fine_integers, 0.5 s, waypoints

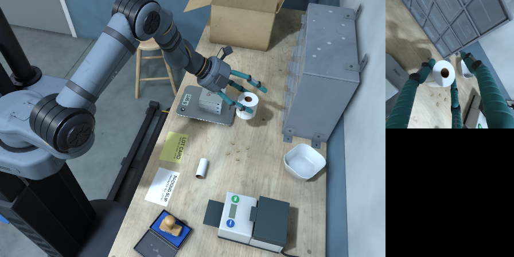R 603 385 168, 80 18 -58, 56 12 82, 78. Camera 604 -376 928, -17 60 -78, 96 26 0
60310,38499,16762,14838,18498,9613,7821

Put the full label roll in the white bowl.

71192,32504,15483,15611,17535,9134,3951
